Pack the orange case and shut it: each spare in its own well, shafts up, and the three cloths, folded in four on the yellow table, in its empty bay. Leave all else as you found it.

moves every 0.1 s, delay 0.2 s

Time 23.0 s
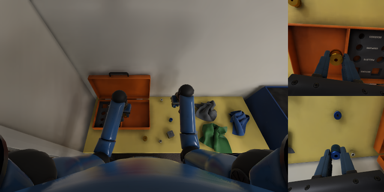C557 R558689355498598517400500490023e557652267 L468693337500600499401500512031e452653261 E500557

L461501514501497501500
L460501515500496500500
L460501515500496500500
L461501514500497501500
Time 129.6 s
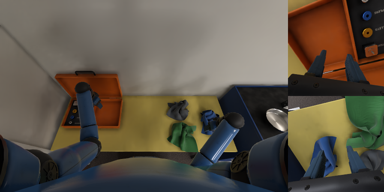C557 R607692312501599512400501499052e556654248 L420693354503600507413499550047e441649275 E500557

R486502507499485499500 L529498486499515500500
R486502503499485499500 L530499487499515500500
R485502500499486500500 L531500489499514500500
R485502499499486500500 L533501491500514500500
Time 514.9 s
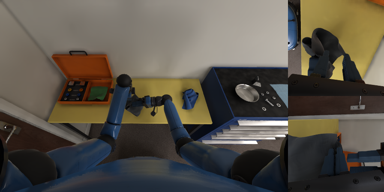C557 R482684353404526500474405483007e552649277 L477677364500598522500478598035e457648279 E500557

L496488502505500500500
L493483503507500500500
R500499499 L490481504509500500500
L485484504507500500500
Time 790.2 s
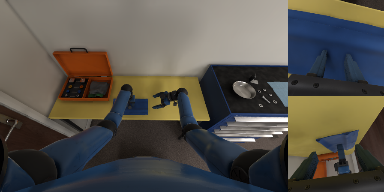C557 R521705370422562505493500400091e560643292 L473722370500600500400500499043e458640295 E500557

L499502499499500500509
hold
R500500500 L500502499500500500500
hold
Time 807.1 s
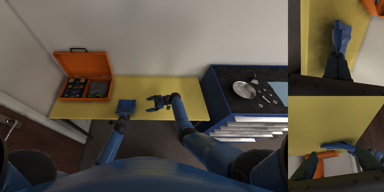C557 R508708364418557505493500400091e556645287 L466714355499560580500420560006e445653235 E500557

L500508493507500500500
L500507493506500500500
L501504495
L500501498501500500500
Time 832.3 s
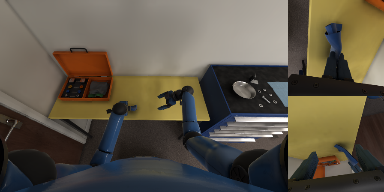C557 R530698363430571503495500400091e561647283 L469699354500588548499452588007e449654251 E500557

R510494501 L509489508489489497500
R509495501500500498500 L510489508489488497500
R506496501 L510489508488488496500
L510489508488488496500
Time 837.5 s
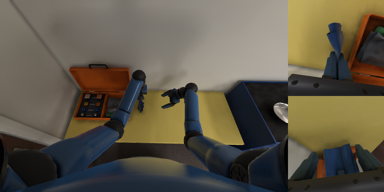C558 R537694364434575504494499400091e562646283 L495688367500600500400500499007e466639294 E500557

hold
hold
hold
hold
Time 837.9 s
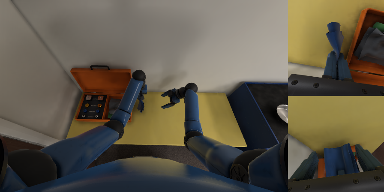C558 R537694364434575504494499400091e563646283 L495687368500600500400500499007e467639294 E500557

hold
hold
hold
hold
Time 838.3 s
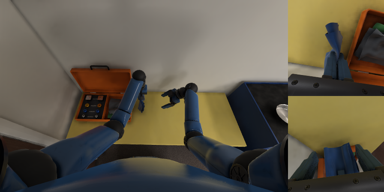C557 R537694364434575504494500400091e562647283 L495687368500600500400500499007e467639294 E500557

hold
hold
hold
hold
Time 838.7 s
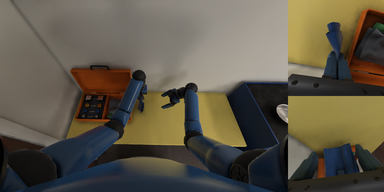C557 R536694364434575504494500400091e562647283 L495687368500600500400500499007e466639294 E500557

hold
hold
hold
hold
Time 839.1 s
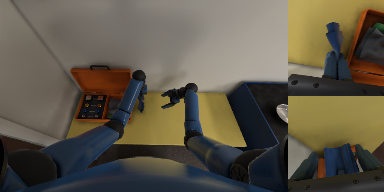C557 R537694364434575504494500400091e562647283 L495687368500600500400500499007e467639294 E500557

hold
hold
hold
hold
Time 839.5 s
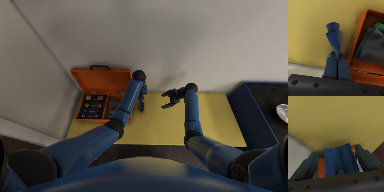C557 R536694364434575504494500400091e562647283 L495687368500600500400500499007e466639294 E500557

hold
hold
hold
hold
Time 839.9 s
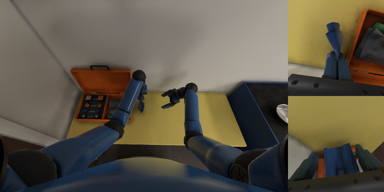C557 R536694364434575504494500400091e562647283 L495687368500600500400500499007e466639294 E500557

R497498500500500499500 L494501499
R494496500 L487502498
R492495500500500499500 L484502497
R492496500500500498500 L484501497
R493496500500500498500 L484502497
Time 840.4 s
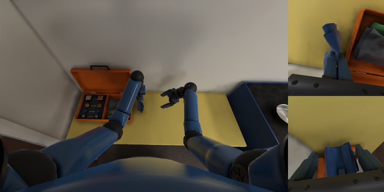C557 R535693364435576504494500400091e561647283 L491688367500600500400500499007e465640293 E500557

R493496500 L484502498
R493496500500500499500 L484501499
R493496500500500498500 L484500499
R493495500500500498500 L484500499500500499500
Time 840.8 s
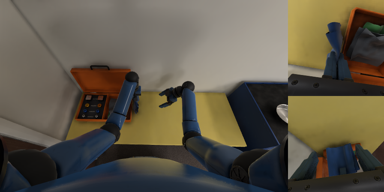C557 R532691365437578504494500400091e560647283 L484689366500600500400500499007e462642291 E500557

R493496499 L484500499
R493496499500500499500 L484500500500500499500
R493495500500500498500 L484500500500500499500
R493495501500500498500 L484501500500500498500
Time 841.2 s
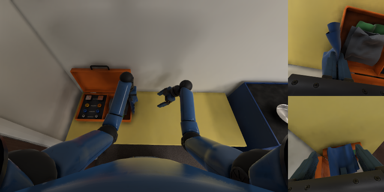C557 R529690364439579504494500400091e559647282 L478689366501600500400501499007e459643289 E500557

R493496500 L485502500500500497500
R493496500500500499500 L486502500500500495500
R494496500500500498500 L486502500500500494500
R496497500 L486503499500500493500
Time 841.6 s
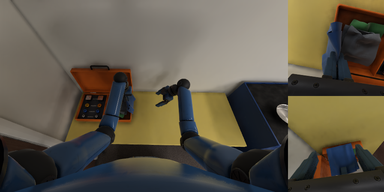C557 R525688365441580504493500400091e558647283 L470690366506600500400506500007e455644288 E500557

L486504499500500493500
L486504500500500493500
L486504500500500493500
L486504500500500493500
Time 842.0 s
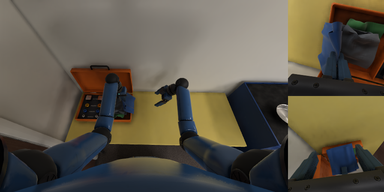C557 R524687365442581504493500400091e557647283 L464691366516599500401516500007e451645287 E500557

L487505500500500493500
L488506500500500492500
L488506500501500491500
L488507500501500491500
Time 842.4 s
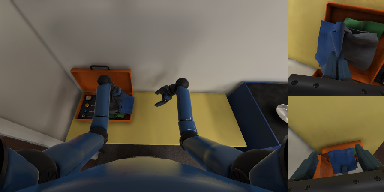C557 R524687365442581504493500400091e557647283 L459693366526597500403526500007e447645287 E500557

L488508499500500491500
L489508500500499491500
L489508500500499491500
L489508499500500492500
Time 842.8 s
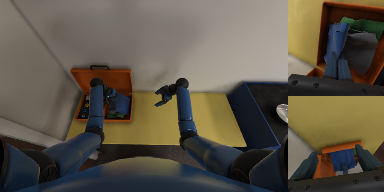C557 R524687365442581504493500400091e557647283 L453697366541591500409541500007e443645287 E500557

L489507500500500492500
L490507500500500492500
L491507500500500492500
L492507500500500493500
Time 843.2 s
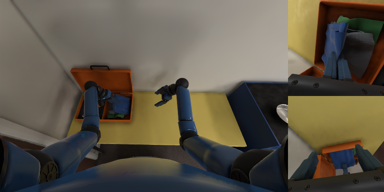C557 R524687365442581504493500400091e557647283 L448701366552585500415552499007e438644288 E500557

L492506500500500493500
L493506500500500493500
L492506500500500494500
L492507500500500494500
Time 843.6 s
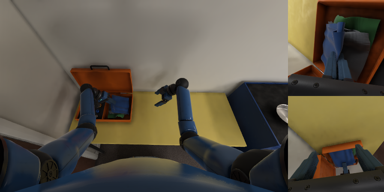C557 R524687365442581504493500400091e557647283 L445704366562578500422562499007e434641291 E500557

L493507500500500493500
L493506500500500493500
L493505500500500494500
L496503499
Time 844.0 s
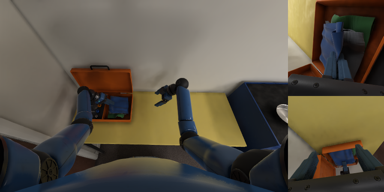C557 R524687365442581504493500400091e557647283 L442707366569572500428569500007e430638296 E500557

hold
hold
hold
L499502500500500499500
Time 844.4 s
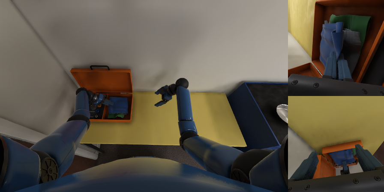C557 R524687365442581504493500400091e557647283 L440708366573569500431573500007e427634299 E500557

L498504500500500498500
L498505500
L498504500500500499511
L499502500
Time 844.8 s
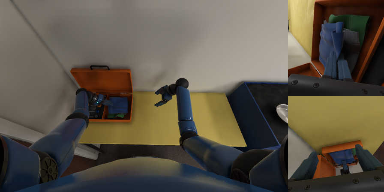C557 R524687365442581504493500400091e557647283 L440710366574567500433574500007e425633301 E500557

hold
hold
hold
hold
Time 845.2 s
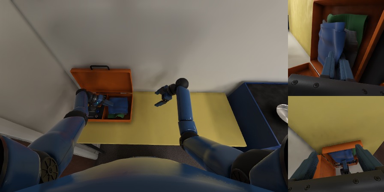C557 R524687365442581504493500400091e557647283 L439711366574567500433574500013e424631303 E500557

hold
hold
L499499500
L496496500
L492492499500500500503
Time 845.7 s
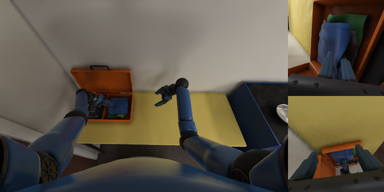C557 R524687365442581504493500400091e557647283 L439710366574567500433574500018e424631303 E500557

L491491499
L490490500
L490490500
L491490499
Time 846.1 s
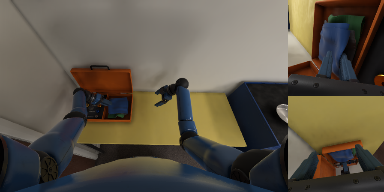C557 R524687365442581504493500400091e557647283 L436707366574567500433574499021e423632302 E500557

L492491499
L492491499
L492491499500500503503
L493491498500500506504
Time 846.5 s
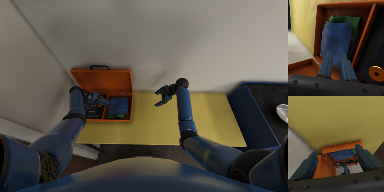C557 R524687365442581504493500400091e557647283 L432703366574567500433574500021e422632300 E500557

L495491498500500510500
L496491496500500513507
L495490496500500514500
L495489496500500515500
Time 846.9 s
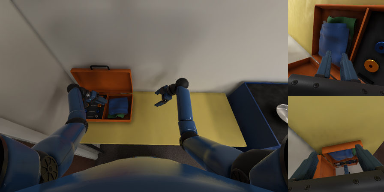C557 R524687365442581504494500400091e557647283 L429699365566575500425566499028e424636296 E500557

L497489495500500515500
L499490494500500514506
L505491492500501513500
L511491489500501512504
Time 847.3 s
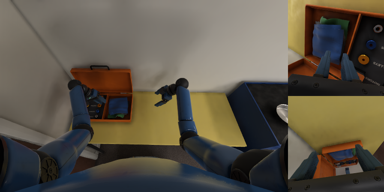C557 R524687365442581504494500400091e557647283 L427694363547588501412547499034e430641290 E500557

L514490487500500512500
L514490487500500512500
L512492489500500510500
L509495493500500507500
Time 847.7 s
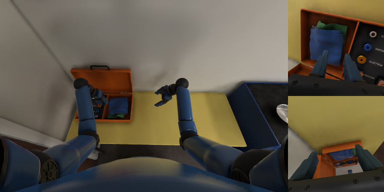C557 R524687365442581504494500400091e557647283 L432690358529596501404529500038e437646283 E500557

L505497496
L501499499499500501503
hold
hold
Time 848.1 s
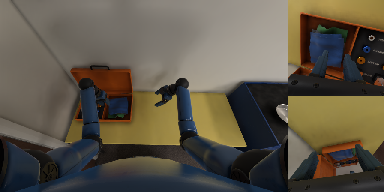C557 R524687365442581504494500400091e557647283 L435688355520598501402520500038e441648279 E500557

hold
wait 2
B498503500
B493510500
B487520500
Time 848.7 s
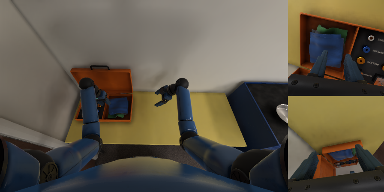C557 R524687365442581504493500400091e557647283 L435688355520598500402520500041e441648279 E500557

B482528501
B479532501
B479531501
B483526500
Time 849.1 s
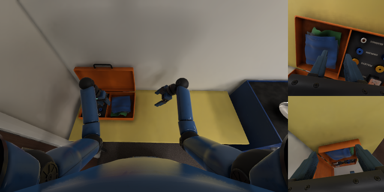C558 R523687364442581504493500400091e555647282 L434688355519598500402519500041e439648278 E500557

B489517500
B495507500
hold
L504500502
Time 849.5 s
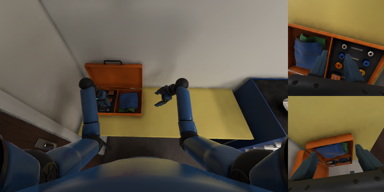C557 R525686365443582504494501400091e559647284 L436688356520598500402520500041e443648281 E500557

hold
hold
hold
hold
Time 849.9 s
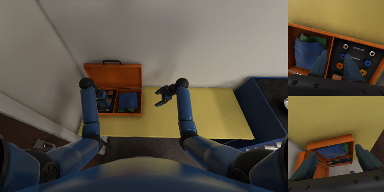C558 R523687364442581504493500400091e556647282 L434688355519598500402519500041e440648279 E500557

hold
hold
hold
hold
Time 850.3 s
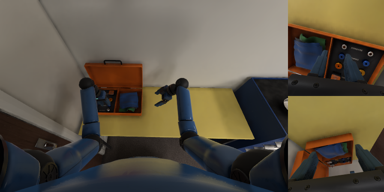C557 R524687365442581504494500400091e557647283 L435688355520598500402520500041e442648280 E500557

L500496501502503502500
L501492504505506503497
L502488507508509505500
L503486509509512506500
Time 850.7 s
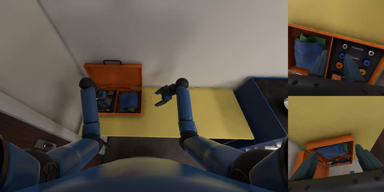C557 R524687365442581504493500400091e557647283 L435688355519598500402519500041e441648279 E500557

L503484509509513507500
L503484509510513507500
L503484510510512507500
L503484510510512506500
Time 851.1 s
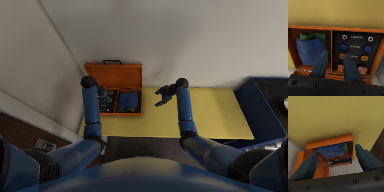C557 R524687365442581504493500400091e557647283 L436682359511599511402508520038e443648278 E500557

L503483510510513506500
L503483509510513507497
L503484510510513507500
L504484510510513507500
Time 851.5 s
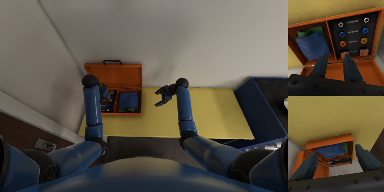C557 R524687365442581504494500400091e557647283 L437674364504597525408494539038e445649277 E500557

L504483511510512507500
L504482511510512507500
L504482512510512508500
L504483513510511509500
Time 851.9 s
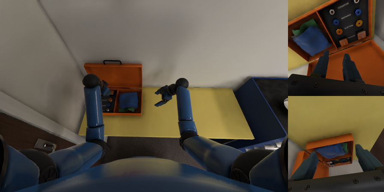C557 R524687365442581504493500400091e557647283 L439667368500592539419477554035e446649275 E500557

L504482514511511510500
L505481515511511510500
L505481515510510510497
L504482515510510510500
